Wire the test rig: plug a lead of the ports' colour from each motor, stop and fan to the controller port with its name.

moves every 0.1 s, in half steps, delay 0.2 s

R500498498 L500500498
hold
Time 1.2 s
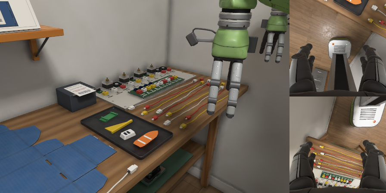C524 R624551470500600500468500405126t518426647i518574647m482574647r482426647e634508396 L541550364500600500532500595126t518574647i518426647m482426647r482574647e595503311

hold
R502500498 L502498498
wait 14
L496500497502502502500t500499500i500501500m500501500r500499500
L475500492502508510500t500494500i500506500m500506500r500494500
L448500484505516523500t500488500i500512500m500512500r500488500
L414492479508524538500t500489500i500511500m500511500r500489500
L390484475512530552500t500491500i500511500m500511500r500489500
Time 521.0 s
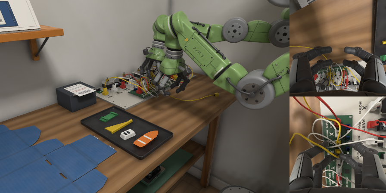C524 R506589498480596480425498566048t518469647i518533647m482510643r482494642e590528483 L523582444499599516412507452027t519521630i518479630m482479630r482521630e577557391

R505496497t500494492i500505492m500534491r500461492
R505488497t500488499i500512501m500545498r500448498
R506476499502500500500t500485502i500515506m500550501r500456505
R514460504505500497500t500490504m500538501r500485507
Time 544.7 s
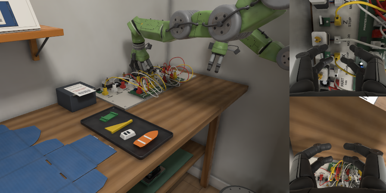C524 R583582513483599499464493407026t519478631i518521630m482521630r482479630e644551464 L494591527508596525575511434062t519541645i518463646m482468645r482530645e535521449

L496442473493500507500m500507502r500492502
L492426462488500510500r500492502
L487420452484500514500e510480489
L485414451481500515500m500502500e507476497
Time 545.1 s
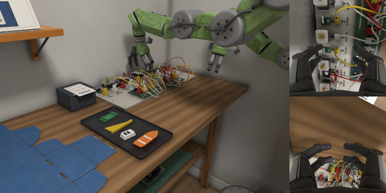C524 R583582513483599499464493407026t519478631i518521630m482521630r482479630e645551463 L493579522503598521574511434077t519546646i518453647m482451646r482549646e537519447

L485416453482500513500r500499500
L490424462486500510500
L496438471491500507500
L500464484493500503500
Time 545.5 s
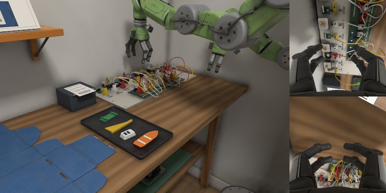C524 R583582513483599499464493407026t519478631i518521630m482521630r482479630e645551463 L490562513494599510573512433077t519546646i518453647m482453646r482547647e539514445

hold
hold
hold
hold
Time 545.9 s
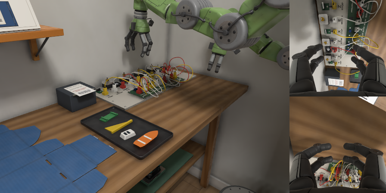C524 R583582513483599499464493407026t519478631i518521630m482521630r482479630e645551463 L489558511492599508573511432077t519546646i518453647m482453646r482547647e539512445

hold
L515496478504500503500
L533494458505500507500
L550496435507500509500
L563492421508500511500
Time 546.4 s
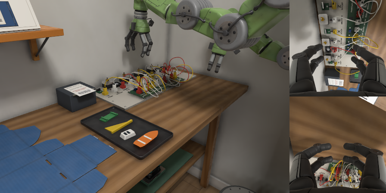C524 R583583513483599499464493407026t519478631i518521630m482521630r482479630e645551463 L491558508491599509573513433077t519546646i518453647m482453646r482547647e543516441

L569494407510504512500
Re498498502 L571496406508508511500e571562406
L567506407504524511500
L560516414500540510500
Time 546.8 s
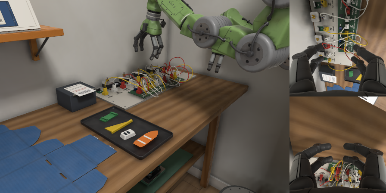C524 R583582513483599499464493407026t519478631i518521630m482521630r482479630e645550463 L504556492482597517570524433077t519546646i518453647m482453646r482547647e557529422

L545522428497552510500
L531528442493558509500
L519530454491560507500
L514532462491560505500
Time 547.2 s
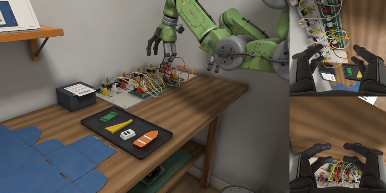C524 R583582512483599499464493407026t519478631i518521630m482521630r482479630e644550464 L514559477480595523550530419077t519546646i518453647m482453646r482547647e566537409

L514530462491560505500
L514530462491558507500
L512530459491558507500
L510530459491558507500
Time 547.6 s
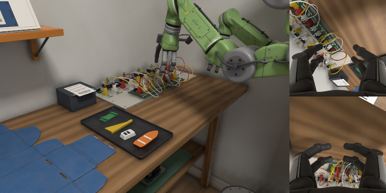C524 R583582513483599499464493407026t519478631i518521630m482521630r482479630e644550464 L517566468486596525503526403077t519546646i518453647m482453646r482547647e570544400

L511530457489560506500
L511530455489560506500
L511530455491558505500
L509530453491558505500e517506478
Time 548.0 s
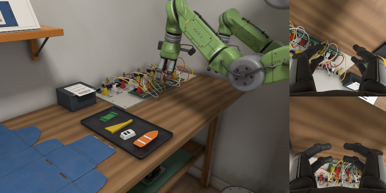C524 R583582513483599499464493407026t519478631i518521630m482521630r482479630e644550464 L520572459492597523461519410077t519546646i518453647m482453646r482547647e573548396

L510530451491560507500e519502479
L509530453491558507500e521502479
L510526461493548505500e519504483
L507518469493538505500e514500488
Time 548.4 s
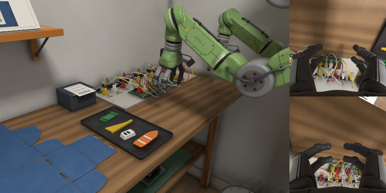C524 R583582513483599499464493407026t519478631i518521630m482521630r482479630e644550464 L522579449497598520426511433077t519546646i518453647m482453646r482547647e577549391

L505510483495522503500
hold
L502500498
hold
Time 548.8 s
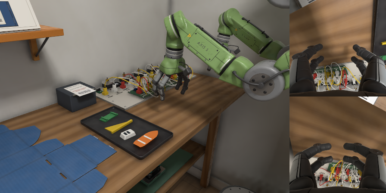C524 R583582512483599499464493407026t519478631i518521630m482521630r482479630e644550464 L523582444499599517413507452077t519546646i518453647m482453646r482547647e579549389

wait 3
L500500500
hold
hold
L502498500
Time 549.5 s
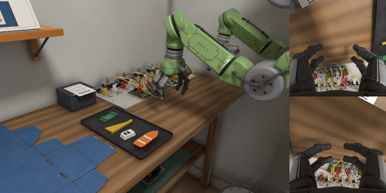C524 R583582512483599499464493407026t519478631i518521630m482521630r482479630e644550464 L523583444499599516413507452077t519546646i518453647m482453646r482547647e579550389

hold
hold
hold
hold
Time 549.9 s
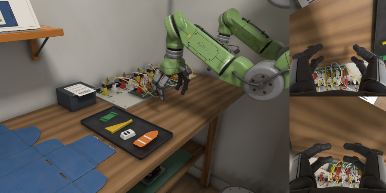C524 R583582512483599499464493407026t519478631i518521630m482521630r482479630e644550464 L523582444499599516413507452077t519546646i518453647m482453646r482547647e579549389

hold
hold
hold
hold
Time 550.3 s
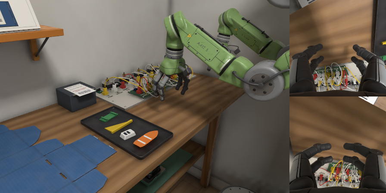C524 R583582513483599499464493407026t519478631i518521630m482521630r482479630e644550464 L523582444499599516413507452077t519546646i518453647m482453646r482547647e579549389

done
